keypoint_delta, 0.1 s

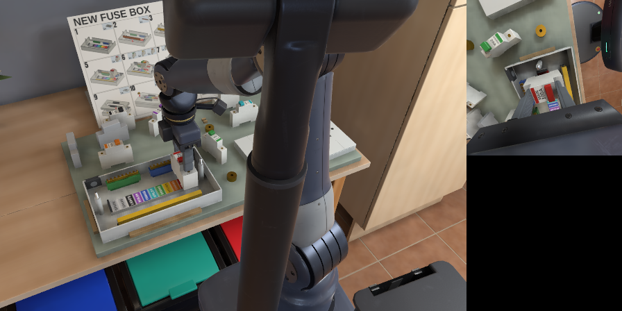R -93 694 703, 1 100 0, 45 0 -89, 44. Camera 806, 2 70 72, 100 -3 0

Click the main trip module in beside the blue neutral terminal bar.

R500500501503501491495501509
